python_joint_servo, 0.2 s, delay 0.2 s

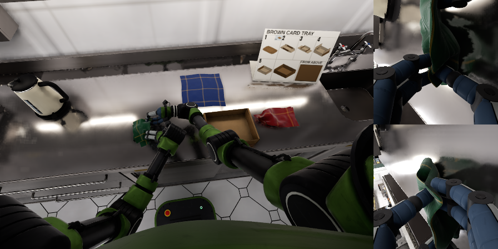R joints -14 29 35 104 -80 62, 584 127 53, 3 85 -53, -1 -53 -85, 0, tips 0 -10 144, 12 3 147, -12 2 146. L joints -35 1 94 -22 -89 105, 493 130 51, 41 77 -49, -2 -53 -85, 0, tips 0 6 143, 12 -9 146, -12 -5 146. Torso joints 760. Base. Camera 99 -10 847, 48 -7 -88, -15 -99 0
right.servo_j([-0.239, 0.513, 0.612, 1.819, -1.393, 1.079])
right.gripper.move(0.000)
right.move_thumb(0.000, -0.010, 0.144)
right.move_index(0.012, 0.003, 0.147)
right.move_middle(-0.012, 0.002, 0.146)
left.servo_j([-0.615, 0.022, 1.638, -0.390, -1.546, 1.834])
left.gripper.move(0.000)
left.move_thumb(0.000, 0.006, 0.143)
left.move_index(0.012, -0.009, 0.146)
left.move_middle(-0.012, -0.005, 0.146)
torso.move(0.760)
base.move(0.000, 0.000, 0.000)

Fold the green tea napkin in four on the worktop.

right.servo_j([-0.224, 0.556, 0.523, 1.811, -1.433, 1.043])
right.move_thumb(0.000, 0.018, 0.127)
right.move_index(0.012, -0.021, 0.132)
right.move_middle(-0.012, -0.019, 0.133)
left.servo_j([-0.633, 0.051, 1.593, -0.385, -1.574, 1.891])
left.move_thumb(0.000, -0.018, 0.128)
left.move_index(0.012, 0.011, 0.135)
left.move_middle(-0.012, 0.018, 0.133)
